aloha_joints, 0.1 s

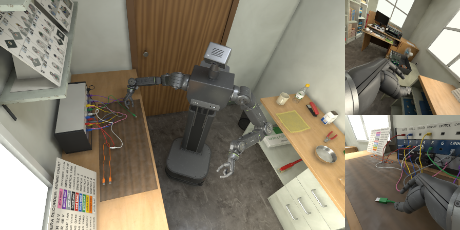R joints -49 18 72 76 108 -73 -36, 68 -578 58, 43 50 -75, 77 -64 1, 14, tips 12 21 105, 13 58 105, 6 36 62, -9 34 55, -18 33 50. L joints -1 47 -22 128 3 -43 125, 500 181 203, 56 -74 -37, -76 -64 11, 13, tips 13 -21 104, 13 -57 105, 5 -36 63, -8 -34 55, -18 -33 50. Torso joints 808. Base. Camera 1070 -37 1282, -64 -12 -76, -27 96 8
[-0.017, 0.827, -0.375, 2.238, 0.049, -0.755, 2.187, 0.16, 0.013, -0.021, 0.104, 0.013, -0.057, 0.105, 0.005, -0.036, 0.063, -0.008, -0.034, 0.055, -0.018, -0.033, 0.050, -0.851, 0.319, 1.248, 1.325, 1.879, -1.271, -0.632, 0.17, 0.012, 0.021, 0.105, 0.013, 0.058, 0.105, 0.006, 0.036, 0.062, -0.009, 0.034, 0.055, -0.018, 0.033, 0.050, 0.808, 0.000, 0.000, 0.000]

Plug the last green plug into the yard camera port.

[-0.019, 0.825, -0.376, 2.236, 0.047, -0.752, 2.188, 0.17, 0.013, -0.021, 0.104, 0.013, -0.057, 0.105, 0.005, -0.037, 0.062, -0.008, -0.034, 0.055, -0.018, -0.033, 0.049, -0.843, 0.312, 1.143, 1.377, 1.886, -1.236, -0.688, 0.17, 0.012, 0.021, 0.105, 0.012, 0.057, 0.105, 0.006, 0.036, 0.062, -0.009, 0.034, 0.055, -0.018, 0.033, 0.050, 0.809, 0.000, 0.000, 0.000]
